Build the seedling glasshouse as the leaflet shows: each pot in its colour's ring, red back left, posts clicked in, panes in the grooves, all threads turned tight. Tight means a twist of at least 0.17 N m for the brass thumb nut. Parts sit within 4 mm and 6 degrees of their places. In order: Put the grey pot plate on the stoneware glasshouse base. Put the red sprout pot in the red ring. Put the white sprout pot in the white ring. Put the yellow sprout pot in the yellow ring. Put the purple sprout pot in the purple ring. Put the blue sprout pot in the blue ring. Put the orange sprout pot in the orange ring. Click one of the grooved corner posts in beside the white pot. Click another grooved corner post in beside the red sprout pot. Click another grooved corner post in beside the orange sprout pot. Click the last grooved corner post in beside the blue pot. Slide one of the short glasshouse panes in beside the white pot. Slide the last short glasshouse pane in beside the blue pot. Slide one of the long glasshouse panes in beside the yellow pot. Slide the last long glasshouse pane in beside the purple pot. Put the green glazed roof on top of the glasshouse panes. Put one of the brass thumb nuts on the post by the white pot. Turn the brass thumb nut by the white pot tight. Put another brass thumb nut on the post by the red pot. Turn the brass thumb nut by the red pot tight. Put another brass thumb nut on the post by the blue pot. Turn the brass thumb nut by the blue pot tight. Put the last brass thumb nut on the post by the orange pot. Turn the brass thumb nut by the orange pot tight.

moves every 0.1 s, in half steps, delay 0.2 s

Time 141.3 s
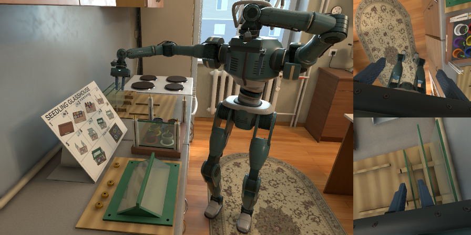C525 R413621597495591460400498509026e487560641 L566557481500600501413499549110e640514474

R500506500
hold
R500500500500500500474
hold
hold
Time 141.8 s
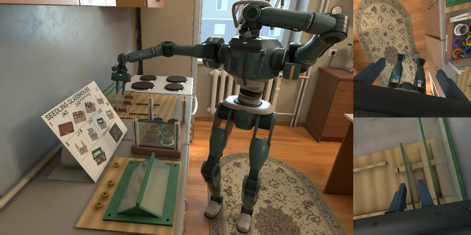C525 R413625597495591460400498509026e487560641 L566557481500600501413499549110e640514474

hold
hold
hold
hold
hold
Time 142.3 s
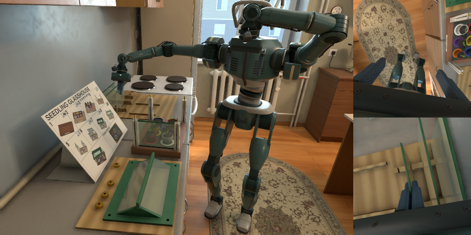C525 R413625597494591460400498509003e487560641 L566557481500600501413499549110e640514474

R500484500
R500466500
R504446497500498500500e503506506
R512432490500494500500e508506509
R533418471500482500500e508506509
R556410453500468500500
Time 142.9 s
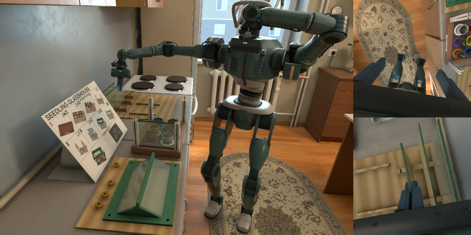C525 R414614596495591460400498507003e488561642 L566558481500600501413499549110e640514475

R576414439500458498500
R589426431500452498500
R594436426500448498500
R596442425500444498500
R598446425500444498500
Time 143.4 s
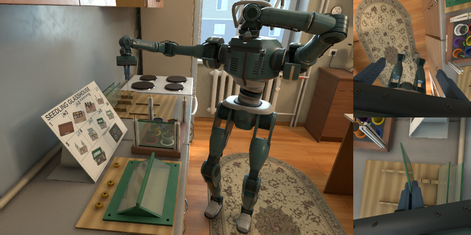C525 R434594580511591461405499470003e488560643 L566557481500600501413499549110e640514475

R598448425500446498500
R598448423500444498500
R598448423499444496500
R598448425501444496500
R598452425502444498500
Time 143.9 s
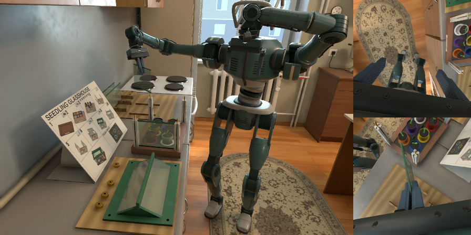C525 R459579560530591472431500427003e482556634 L566557481500600501413499549110e640514475

R600460425500444498500e472466426
R598470425500444498500
R586496435500450500500
R568524449500462498500
R541538470500478498500
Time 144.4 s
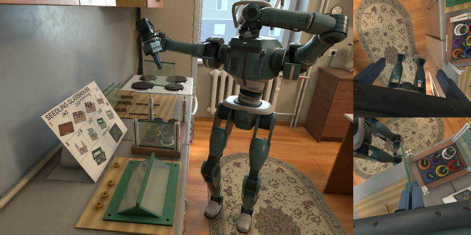C525 R484571541540591491475501403003e475548615 L566557481500600501413499549110e640514475

R518538487500490498500
R504524497
R500508500498500500500
hold
hold
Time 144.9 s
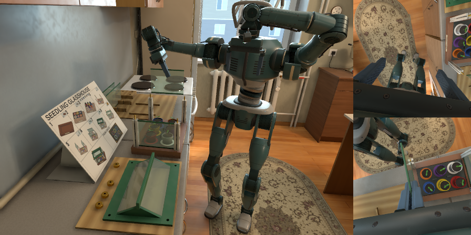C525 R490578537542591495485501401003e474549611 L566557481500600501413499549110e640514475

R500508500
R500520500
R500528500
R500530500
R500530500
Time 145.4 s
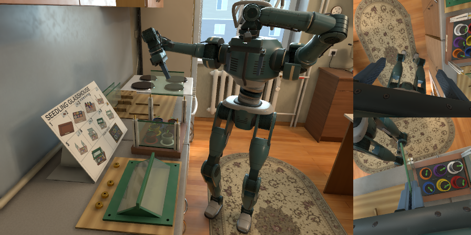C525 R490582537542591494485501401003e474550612 L566557481500600501413499549110e640514475

R500528500
R498524500
R498520500
R500512500
hold
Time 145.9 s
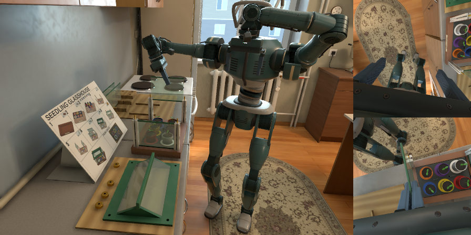C525 R490589537542591495486501401003e474552613 L566557481500600501413499549110e640514475

hold
hold
R500514500
R500532500
R500554502
R500570502
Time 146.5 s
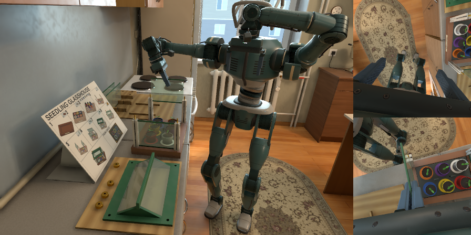C525 R490592537542591495485501401003e474553614 L566557481500600501413499549110e640514475

R500578502
R498576500e502508498
R498566500502500500500e499506496
R500550500e499506494
R500534502e500506498
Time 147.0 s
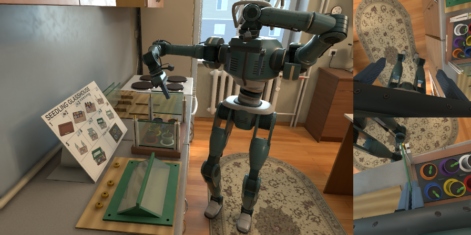C525 R490611537542591495486501401003e474556614 L566557481500600501413499549110e640514474

R500520502e502502498
hold
R500502500500500500523
hold
hold
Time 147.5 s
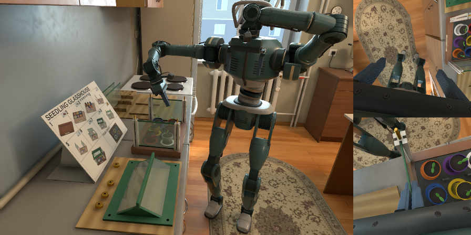C525 R490617537542591495486501401003e474556614 L566557481500600501413499549110e640514475

hold
R500500500
hold
hold
hold
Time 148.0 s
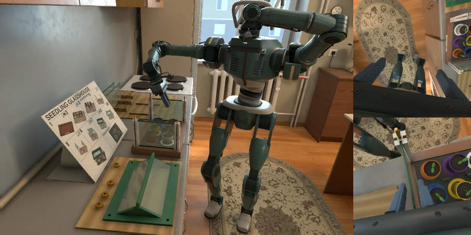C525 R490617537542591495486501401026e474556614 L566557481500600501413499549110e640514475

R500484500
R496464503
R483434509500508500500
R467414518500518500500
R439418534500530500500
R413438547500542500500
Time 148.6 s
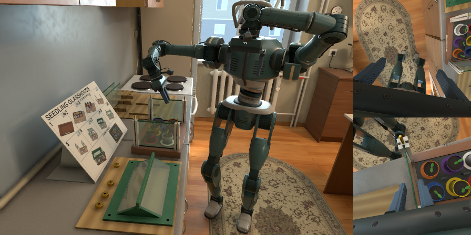C525 R488607539541591493482501402026e475555618 L566558481500600501413499549110e640514475

R396468556502552500500
R391492559502554500500
R387508562500556500500
R387518562500556500500
R387522560500554500500
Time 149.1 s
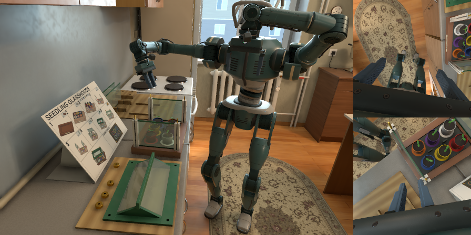C525 R463597552535591477443501418026e480556631 L566557481500600501413499549110e640514474

R387522560500554502500
R387522562500554502500
R389522561500554502500
R385522562500556502500
R387522560500554502500
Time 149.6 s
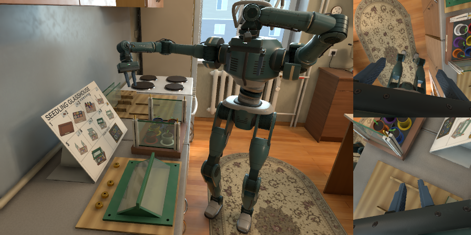C525 R433602569519591463410501457026e482557634 L566557481500600501413499549110e640514474

R391520559500552502500
R404520552502546502500
R428514538502534502500
R455508523500522502500
R477504508
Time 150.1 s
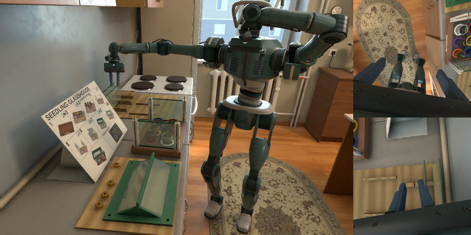C525 R406607585500591459400501502026e478557625 L566557481500600501413499549110e640514474

hold
hold
hold
R503508518500502502500
R505516536
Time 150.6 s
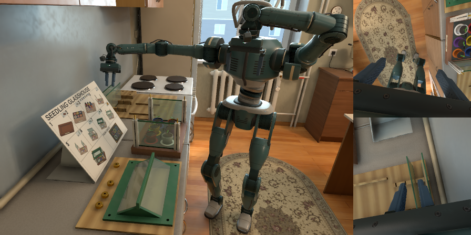C525 R402608587497591459400500508026e477557624 L566557481500600501413499549110e640514475

R508526551500502502500
R508534553501502504500
R505548538
R503556514
R500552500
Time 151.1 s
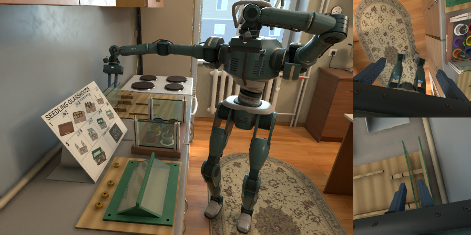C525 R403614598494591460401498510026e480557631 L566557481500600501413499549110e640514475

R500538500
R500518502
hold
R500500500
R500500498500500500474
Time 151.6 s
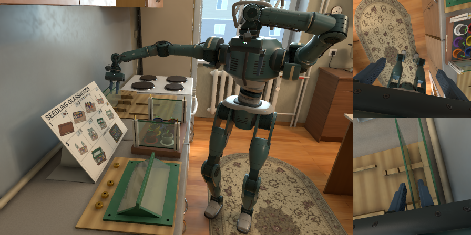C525 R403624599494591460401498510026e480558629 L566557481500600501413499549110e640514475

hold
R500500500
hold
hold
hold
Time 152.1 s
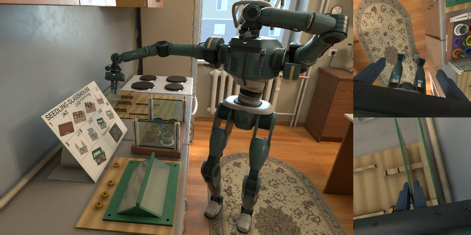C525 R403624598494591460400497510003e480558629 L566557481500600501413499549110e640514475

hold
hold
R500486500
R500468500
R503448495500500500500
R508434488
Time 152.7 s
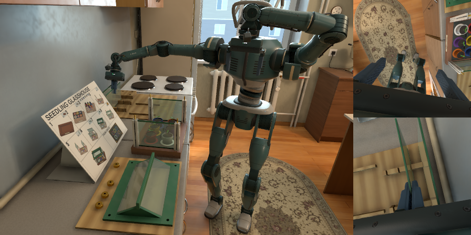C525 R403621598494591460400498510003e480558630 L566558481500600501413499549110e640514475

R522418465
R538410440
R551418421
R557430410500502498500
R561440403
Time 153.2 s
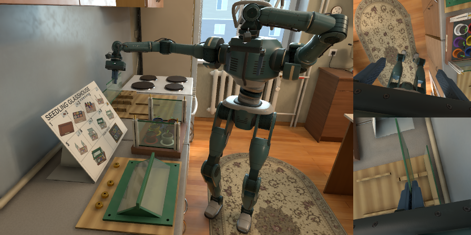C525 R410601587494592460401497510003e483556636 L566557481500600501413499549110e640514475

R563448403
R563450401498500498500
R563452399
R564454397500502498500
R565454399
